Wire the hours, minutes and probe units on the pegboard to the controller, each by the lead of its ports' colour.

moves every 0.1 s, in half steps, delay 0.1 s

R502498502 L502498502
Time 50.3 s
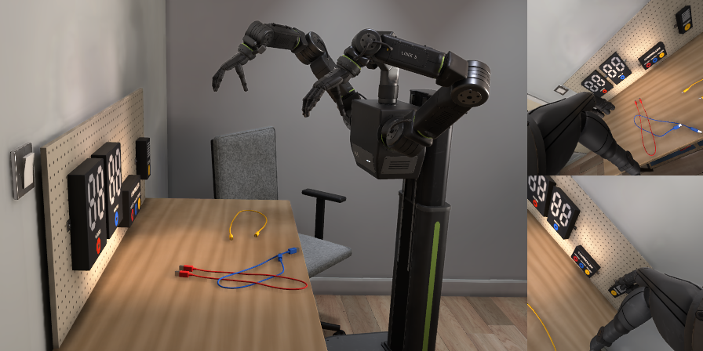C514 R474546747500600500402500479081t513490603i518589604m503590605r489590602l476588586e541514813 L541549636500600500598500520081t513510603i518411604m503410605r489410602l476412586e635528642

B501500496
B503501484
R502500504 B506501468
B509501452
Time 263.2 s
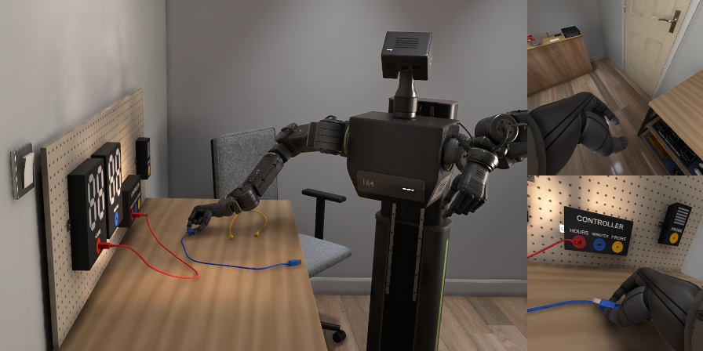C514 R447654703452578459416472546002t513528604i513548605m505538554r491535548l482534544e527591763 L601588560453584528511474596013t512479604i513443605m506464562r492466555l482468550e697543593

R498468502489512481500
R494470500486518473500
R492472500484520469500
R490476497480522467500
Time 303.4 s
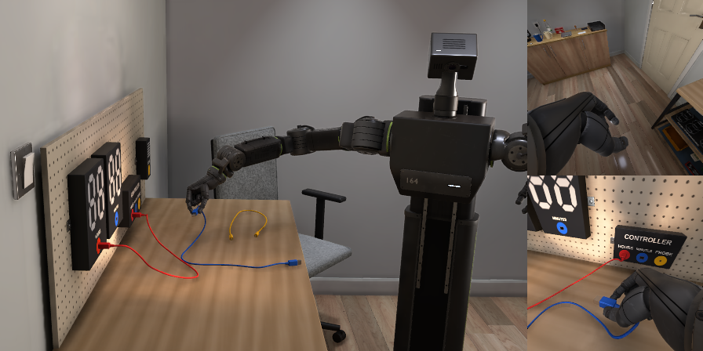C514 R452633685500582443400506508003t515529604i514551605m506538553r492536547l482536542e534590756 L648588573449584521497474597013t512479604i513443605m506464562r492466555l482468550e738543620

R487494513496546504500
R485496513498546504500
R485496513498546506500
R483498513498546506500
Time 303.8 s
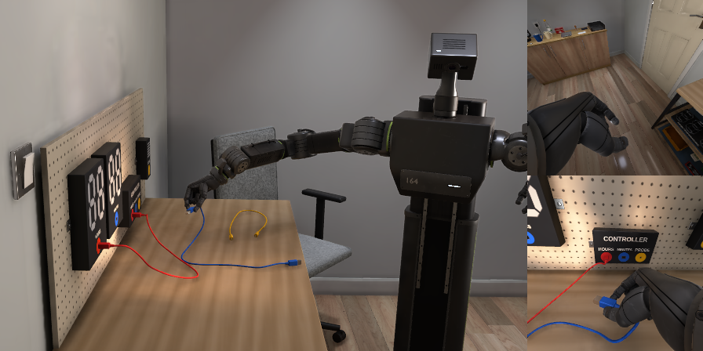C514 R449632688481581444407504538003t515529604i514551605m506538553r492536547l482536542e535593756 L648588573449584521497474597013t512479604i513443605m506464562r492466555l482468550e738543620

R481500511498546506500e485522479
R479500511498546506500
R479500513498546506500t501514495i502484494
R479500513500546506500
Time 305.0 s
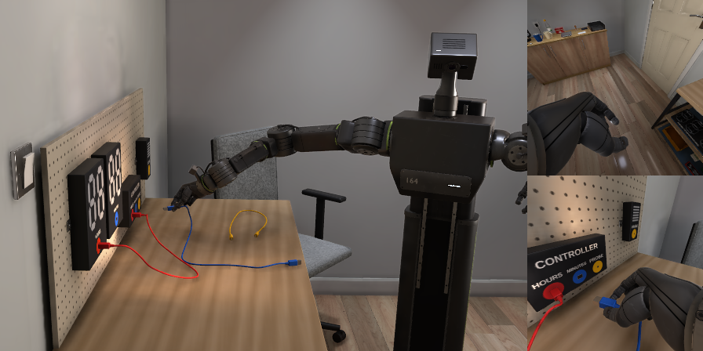C514 R433634695438576479465498594003t514529604i514551605m506538553r492536547l482536542e518587739 L648588573449584521497474597013t512479604i513443605m506464562r492466555l482468550e738543620

R449506509502544504500e448448401
R445504507504538504500e454456393
R443504507502530504500e466468396
R448502505502520502500e475488412
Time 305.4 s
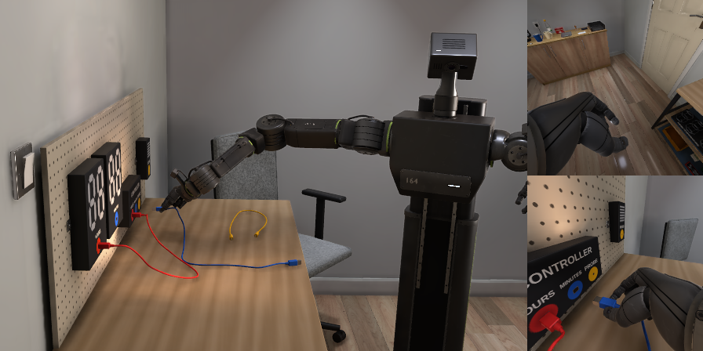C514 R424635697433574496490496599003t514529604i514551605m506538553r492536547l482536542e509578723 L648588573449584521497474597013t512479604i513443605m506464562r492466555l482468550e738543620

R454502503e484502433 Le500504500
R466500502e495508456
R480500501e498508474
R490500501
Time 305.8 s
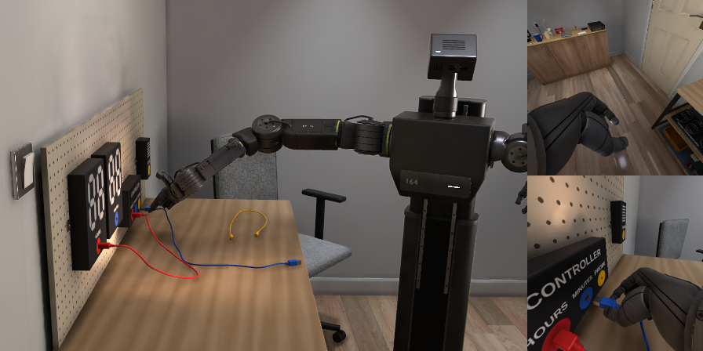C514 R416636697433574501496496600003t514529604i514551605m506538553r492536547l482536542e505577710 L648588573449584521497474597013t512479604i513443605m506464562r492466555l482468550e738543620

hold
hold
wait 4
R498498500502498500500
R494498502
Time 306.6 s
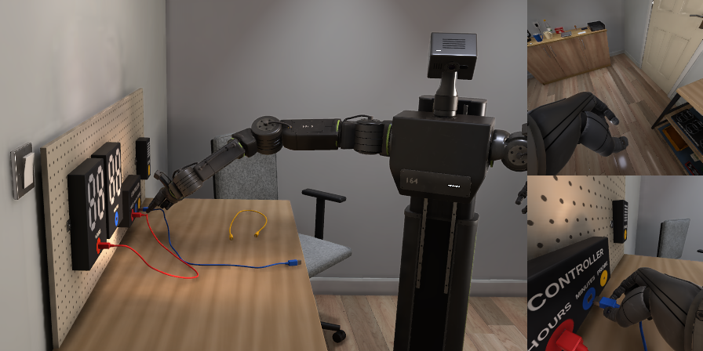C514 R415636697433574501496496600003t514529604i514551605m506538553r492536547l482536542e505577709 L648588573449584521497474597013t512479604i513443605m506464562r492466555l482468550e738543620

R492498502504498500500
R492498502504498502500e499512490
R494498502
R496498502
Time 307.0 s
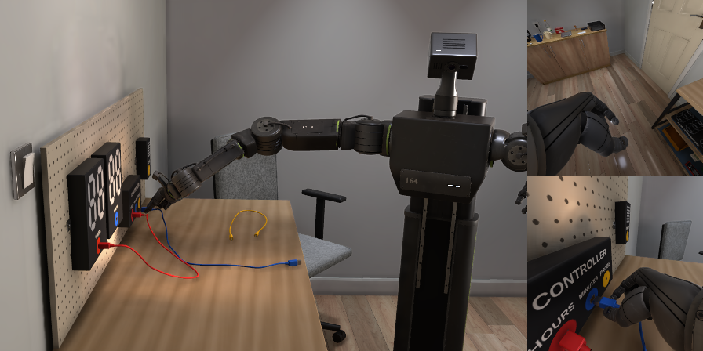C514 R413636697432574501495494600003t514529604i514551605m506538553r492536547l482536542e505578707 L648588573450584521497474596013t512479604i513443605m506464562r492466555l482468550e738543620

R498496502
R498496500
R498496500
R498498500
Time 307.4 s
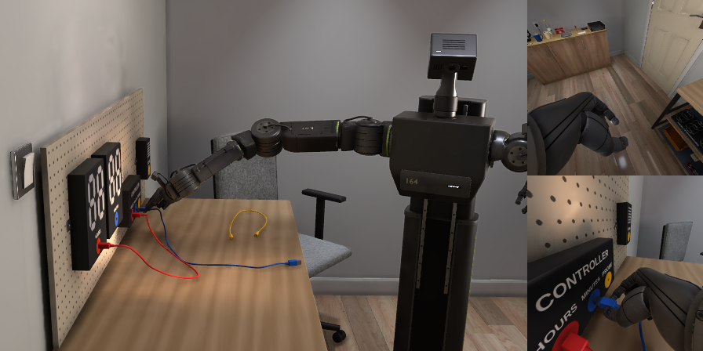C514 R412636697432573501495493600003t514529604i514551605m506538553r492536547l482536542e505579706 L648588573450584521497474597013t512479604i513443605m506464562r492466555l482468550e738543620

R498498502
hold
hold
Rt503515495
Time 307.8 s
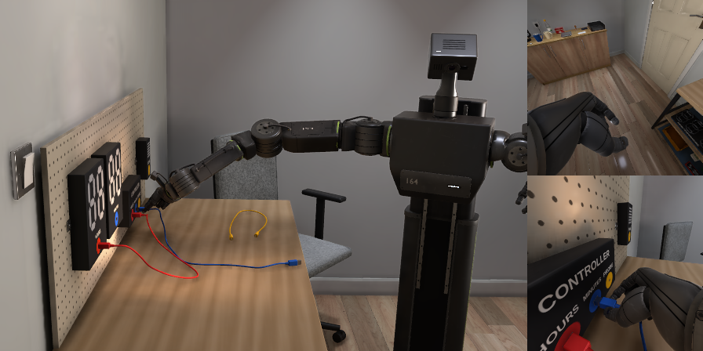C514 R412636697432573501495493600003t513529604i514551605m506538553r492536547l482536542e505579705 L648588573449584521497474597013t512479604i513443605m506464562r492466555l482468550e738543620

hold
hold
hold
R498498500
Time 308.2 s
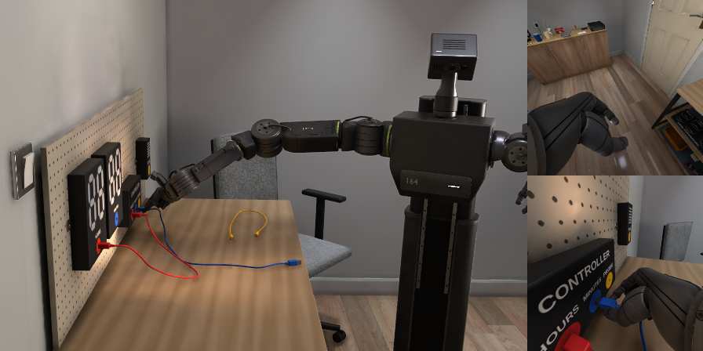C514 R412636697432573501495493600003t513529604i514551605m506538553r492536547l482536542e505579705 L648588573449584521497474597013t512479604i513443605m506464562r492466555l482468550e738543620

R496498500
R494498500
R494500500
R494500502t504515495i501485494
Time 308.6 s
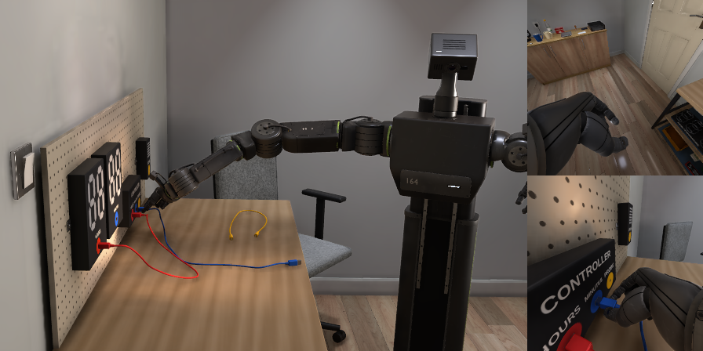C514 R411636697432573502495493600003t513529604i514551605m506538553r492536547l482536542e505579705 L648588573449584521497474597013t512479604i513443605m506464562r492466555l482468550e738543620

R494500502
R496498500
R496498500
hold
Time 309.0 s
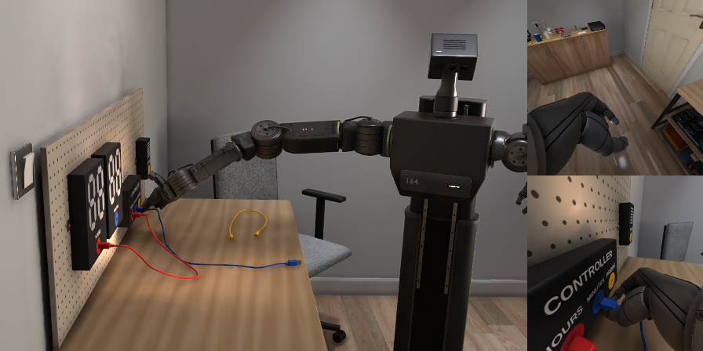C514 R410636697432573501495493600003t513528604i513550605m506538553r492536547l482536542e505580703 L648588573449584521497474596013t512479604i513443605m506464562r492466555l482468550e738543620

hold
R498500502
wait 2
R500500502t502508498i501493498
Rt499500500i500499500
Rt500499500i500501500
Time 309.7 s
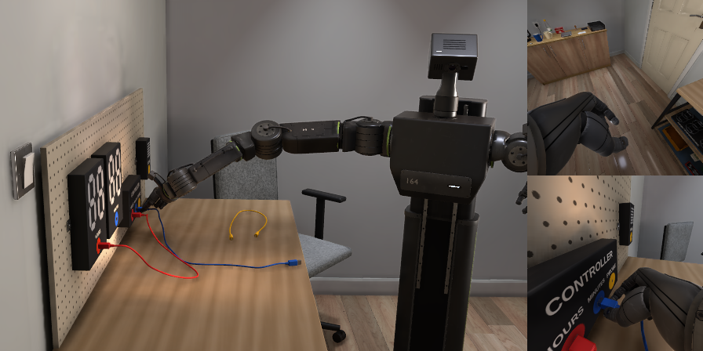C514 R410636697432573501495493600004t513528604i513551605m506538553r492536547l482536542e505580703 L648588573449584521497474596013t512479604i513443605m506464562r492466555l482468550e738543620

R502500502t500498500i500501500
R508498500t500498500i500502500
R516498501
R522496503i500502500
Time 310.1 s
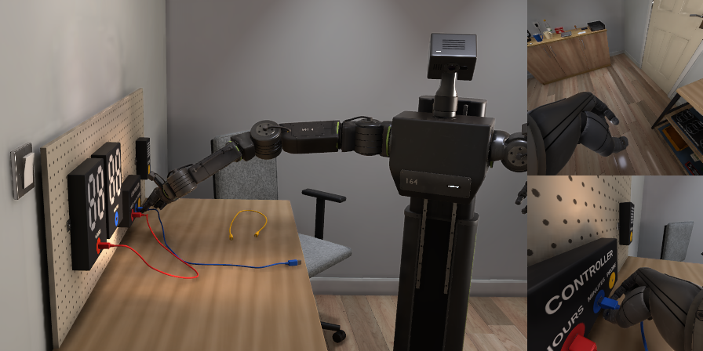C514 R410636697432573501495493600008t513526605i513553605m506538553r492536547l482536542e505580703 L648588573450584521497474596013t512479604i513443605m506464562r492466555l482468550e738543620

R524496503t500498500i500501500m500499502r500499502l500499502
R522496503m500500505r500499503l500499503
R518496501i500501500m500500505r500497504l501498505
R514496501m500500503r500499505l500499502
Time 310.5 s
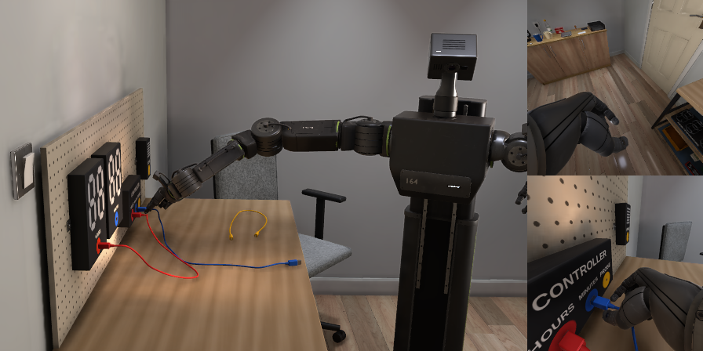C514 R414636697432573501495493600010t513524605i513555605m506537556r492535549l481535545e505579708 L648588573449584521497474597013t512479604i513443605m506464562r492466555l482468550e738543620

Rm499500502l501498503
Rm499498504r500500503l501499502
Rl501499502
Rm500499503r500500502
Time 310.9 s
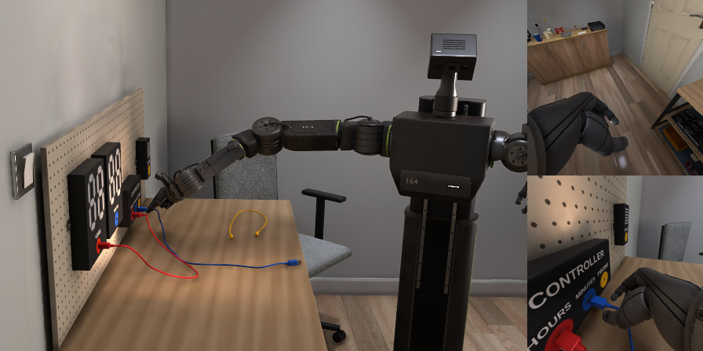C514 R415636697432573501494493600010t513524604i513555605m505537559r492534553l482533548e505578710 L648588573450584521497474596013t512479604i513443605m506464562r492466555l482468550e738543620

Rl500500501
Rm500501501l500500501
Rm500501501r500500501
Rl500500501
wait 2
Rt500505500i500496500
R504498502
Ri500495500
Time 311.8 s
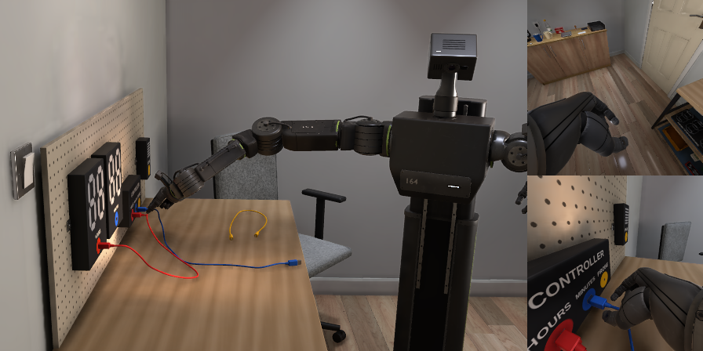C514 R415636697432573501495493600009t513524605i513555605m505537562r492534556l482532550e505578710 L648588573450584521497474597013t512479604i513443605m506464562r492466555l482468550e738543620

Rt499505500i500495500
Ri500495500
Rt500504500i501495500
Rt500505500i500495500
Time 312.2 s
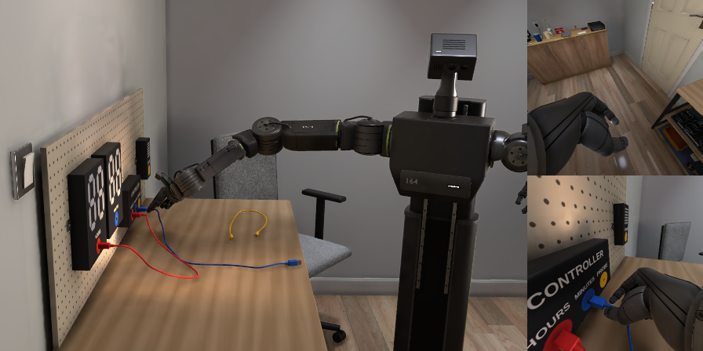C514 R415636698432573501495493600000t512530605i513549606m505537562r492534556l482532550e505578710 L648588573450584521497474597013t512479604i513443605m506464562r492466555l482468550e738543620

Rt500505500
Rt501511496i502488496m500500499r500500499l500500499
Rt503523490i504476489m500500497r500500497l501500498
Rt505532483i507468482
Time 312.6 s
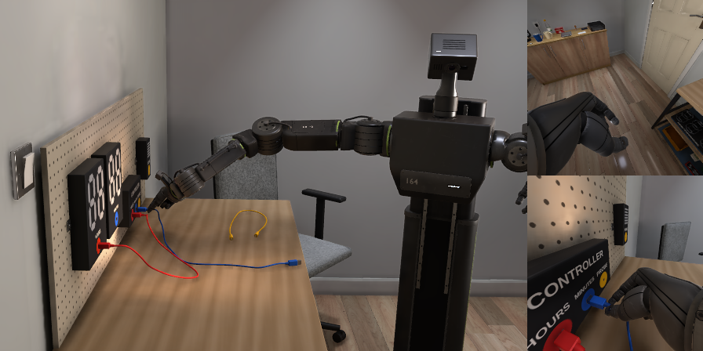C514 R415636698432573501495493600000t512532605i513547606m505537562r492534555l482532550e505578710 L648588573449584521497474597013t512479604i513443605m506464562r492466555l482468550e738543620

Rm500500497l501501498
Rt504531484m500500497r500500498l501500498
R500500500r500500498
Rm500500497r500500498l500500498
Rr500500498l500500498
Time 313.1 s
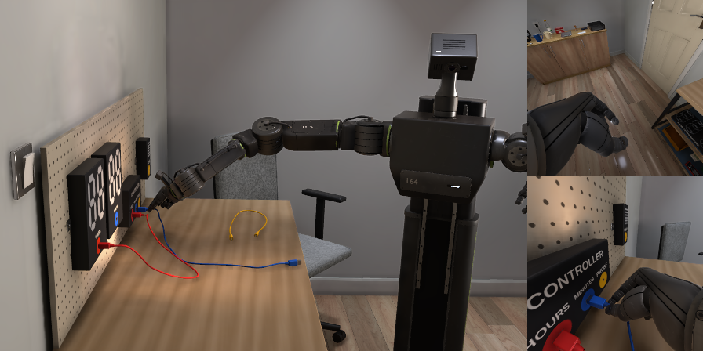C514 R415636698432573501495493600000t512533605i513546606m505537557r492534552l483533547e505578710 L648588573449584521497474597013t512479604i513443605m506464562r492466555l482468550e738543620

Rm500500498r500500498
Rm500500498r500500498l500500498
Rm500500498r500500498
R498498502r500501498l500501499
R494498502m500501498
R490498501
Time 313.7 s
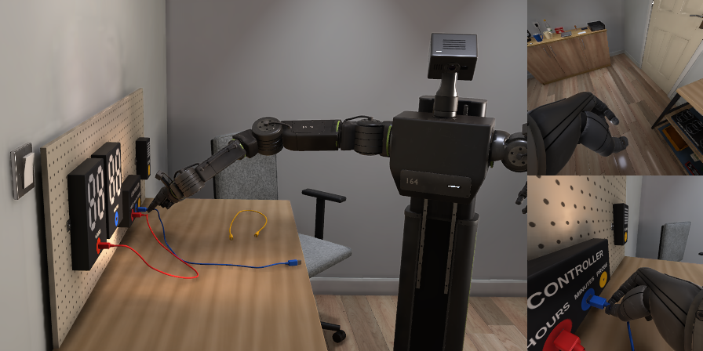C514 R415636698432573501495493600000t512533605i513546606m505537554r492534548l482533544e505578710 L648588573449584521497474597013t512479604i513443605m506464562r492466555l482468550e738543620

R488500499r499501499l500501499
R484500499
R480502499
R480502499r500501499l500501500
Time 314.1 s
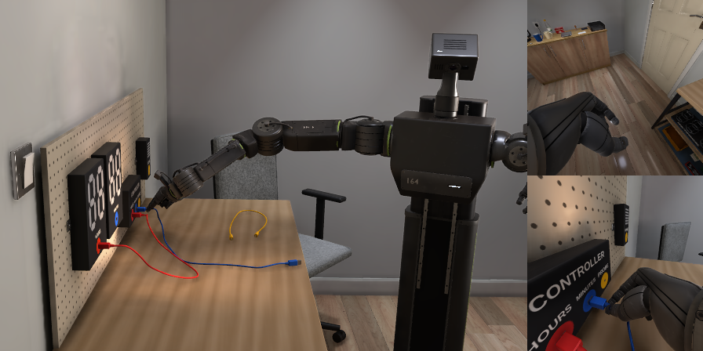C514 R414635698432573502495493600000t512533605i513546606m505538552r491535547l482534543e505579708 L648588573449584521497474597013t512479604i513443605m506464562r492466555l482468550e738543620

R482502501
R480504503
R480504503500498500500
hold
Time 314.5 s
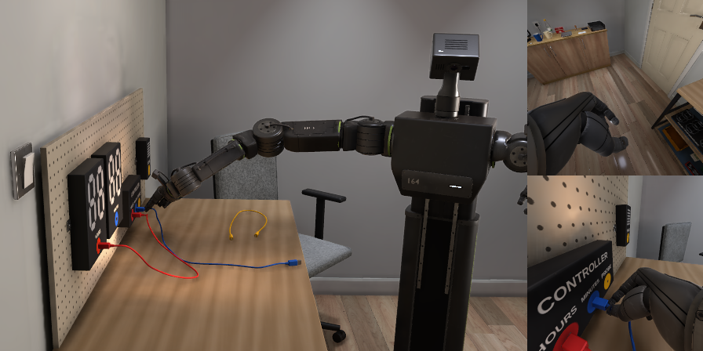C514 R413635697432573502495493600000t510534604i514546606m505538552r491536547l482535543e505579705 L649589573449583521497474596013t512479604i513443605m506464562r492466555l482468550e738543620

R484508501
hold
hold
hold
